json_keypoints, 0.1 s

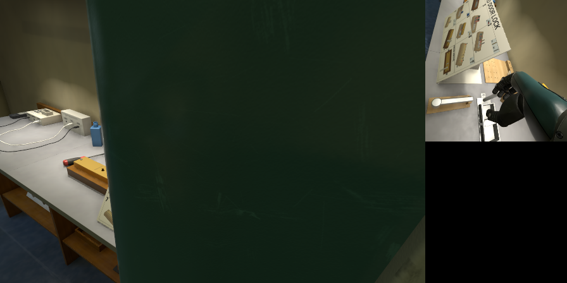R 378 92 201, 1 -1 -100, 60 80 0, 36, tips 15 22 124, 21 72 125, 4 73 125, -12 73 122, -28 75 109. Base. Camera -80 67 637, 84 34 -42, 42 -90 11
{"arm": {"points": [377.3, 93.5, 320.7, 361.8, 69.8, 200.8, 395.1, 114.6, 200.6], "thumb": [15.3, 21.7, 124.5], "index": [21.0, 72.5, 125.1], "middle": [4.1, 72.6, 125.1], "ring": [-12.1, 72.9, 122.0], "little": [-27.5, 74.8, 108.9]}, "base": [0.0, 0.0, 0.000]}

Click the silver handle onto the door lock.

{"arm": {"points": [360.3, 101.0, 297.5, 347.6, 75.7, 177.6, 373.4, 125.0, 177.4], "thumb": [15.1, 21.4, 125.3], "index": [21.0, 72.6, 125.1], "middle": [4.1, 71.8, 125.2], "ring": [-12.1, 72.8, 122.0], "little": [-27.5, 74.6, 108.9]}, "base": [-0.1, 0.0, 0.000]}
